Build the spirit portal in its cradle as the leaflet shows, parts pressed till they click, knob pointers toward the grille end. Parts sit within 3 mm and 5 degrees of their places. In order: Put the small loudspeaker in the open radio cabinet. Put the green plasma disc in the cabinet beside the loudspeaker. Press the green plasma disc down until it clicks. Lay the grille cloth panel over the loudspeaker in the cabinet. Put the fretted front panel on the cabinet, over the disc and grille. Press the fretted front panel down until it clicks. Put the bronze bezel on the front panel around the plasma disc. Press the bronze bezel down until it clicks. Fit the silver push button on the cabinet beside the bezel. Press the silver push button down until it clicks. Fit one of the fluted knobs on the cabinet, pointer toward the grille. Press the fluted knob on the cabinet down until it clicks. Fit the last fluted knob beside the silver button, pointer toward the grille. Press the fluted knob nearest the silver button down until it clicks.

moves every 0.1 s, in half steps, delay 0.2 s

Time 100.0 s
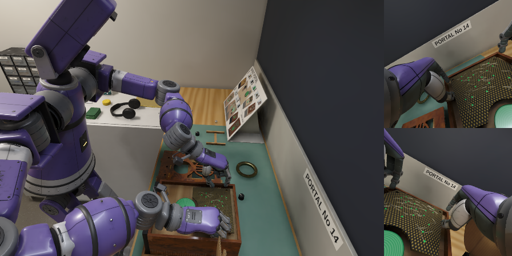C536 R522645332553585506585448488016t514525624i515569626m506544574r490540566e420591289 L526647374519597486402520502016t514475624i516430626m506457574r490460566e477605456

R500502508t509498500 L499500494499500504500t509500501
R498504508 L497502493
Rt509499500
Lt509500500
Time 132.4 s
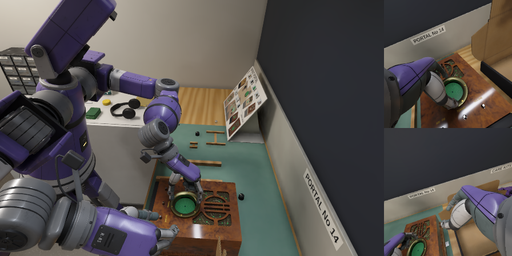C536 R488595307539571559583500444018t515524625i515569626m506544574r490540566e381595286 L498641355496596473401500515046t515495625i515412626m506457574r490460566e477599448

L500514500
L500518500t500501500i500499500
L500524500t500493500i501507500m500500499r500500499
L500528500t500485500i501515500m500500497r500500497
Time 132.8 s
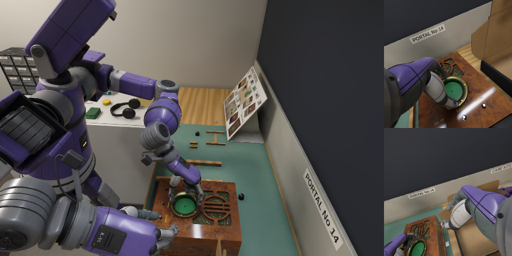C536 R488595307539571559583500444018t515524625i515569626m506544574r490540566e381595286 L499643355496596472401500515046t515495625i515412626m506457574r490460566e477601448

L500534500t500478499i501521499
L500534500t500480499i501517499m500500497r500500497
Lt499485499i500511499m500500497r500500497
Lt499489500i500507500m500500497
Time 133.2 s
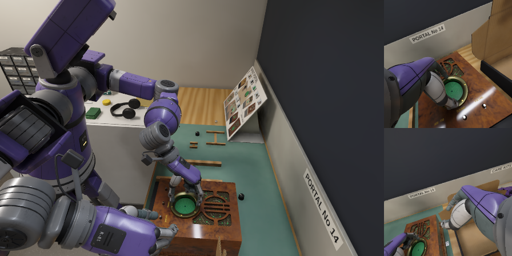C536 R488595307539571559583500444018t515524625i515569626m506544574r490540566e381594286 L499644355496596472401500515045t516496625i516415626m506457572r490460564e477601448

Lt499491500i500504500m500500497r500500497
Lt499493500i500502500m500500497r500499497
L499520504502498500500
L502484519500492500500t498494500i499501500m500500502r500500502
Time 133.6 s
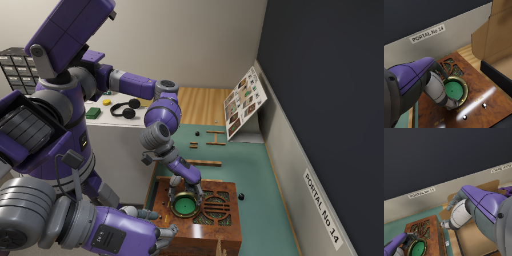C536 R488595307539571559583500444018t515524625i515569626m506544574r490540566e381595286 L499644355496596472401500515044t516496624i516416626m506457568r490460560e477602449

L507458544496484497500t498497500i499500500m500500506r500501506
L513458578491478494500t499501500i499498500m500500506e506486571
L515484607489476494500m500500505r500500505e501498596
L517504618491476496500e493510607
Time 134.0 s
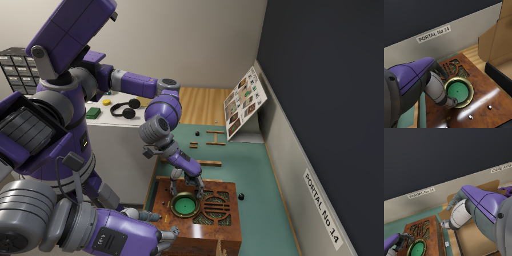C536 R489596307539571559583501444018t515524625i515569626m506544574r490540566e381595286 L500639361499595470400501508039t515491624i515416625m506457571r490460563e478601452

L518508614493478496500e485514605
L517508609493480496500e477512602
L516512611492480498500e469512602
L518514614492480498500e460510604
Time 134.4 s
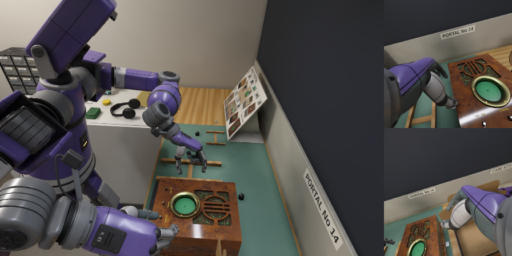C536 R489595307539571559583500444018t515524625i515569626m506544574r490540566e381595286 L503639385508593464401505491042t515493624i515414625m506457574r490460566e476602473

L518514612493482496500e454506597
L518514612495482497500e448504596
L516516611494482499500e442502592
L518514612492482498500e435498589
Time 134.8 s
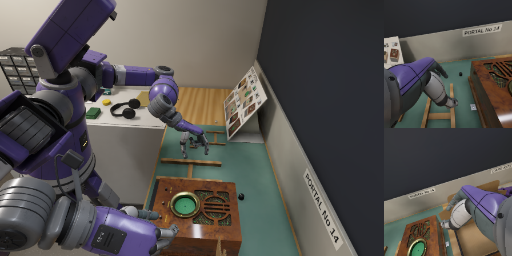C536 R488595307539571559583500444018t515524625i515569626m506544574r490540566e381595286 L507641408516590460403507477042t515493624i515414625m506457574r490460566e469604495

L518516612493482496500e430494584
L518514612495482497500
L518518614495482497500
L518518612493484496500
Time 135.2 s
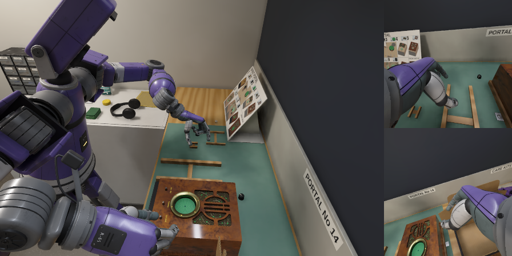C536 R488595307539571559583500444018t515524625i515569626m506544574r490540566e381595286 L512644434523588458407507463042t515493624i515414625m506457574r490460566e452603517

L517518609493484496500
L518518614493482496500
L516518611494482499500
L518520612495482497500
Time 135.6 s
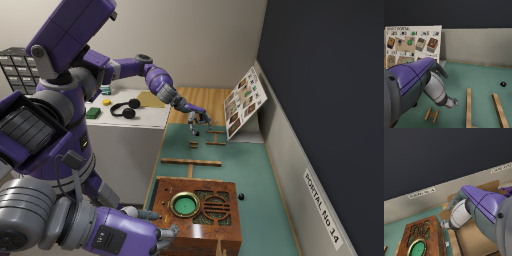C536 R488595307539571559583500444018t515524625i515569626m506544574r490540566e381595286 L515647455530585456412507453042t515493624i515414625m506457574r490460566e439601526

L519520610493482496500
L516522611493480496500
L515520607493482496500
L517522609493480496500
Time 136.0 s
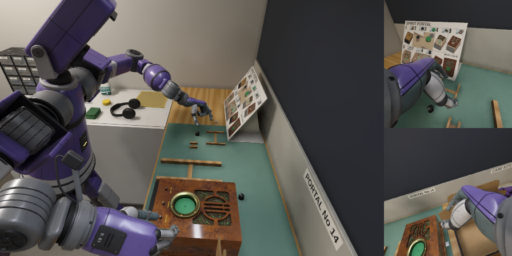C536 R488595307539571559583500444018t515524625i515569626m506544574r490540566e381595286 L520651481538582457420506441042t515493624i515414625m506457574r490460566e424596533

L519522610493480496500
L518526612493480496500
L517528609493480496500
L515532607491476496500
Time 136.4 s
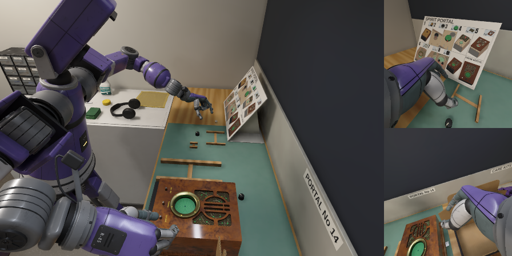C536 R488595307539571559583500444018t515524625i515569626m506544574r490540566e381595286 L523655501545579457428504431042t515493624i515414625m506457574r490460566e420595535

L515534597491476496500
L513534578493478496500e511508496
L508528551495484497500e513506497
L503514525496490497500
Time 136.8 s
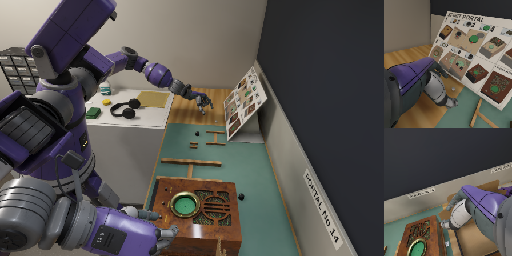C536 R488595307539571559583500444018t515524625i515569626m506544574r490540566e381595286 L526662523554574460439501420042t515493624i515414625m506457574r490460566e419595535

hold
hold
L500500498
hold
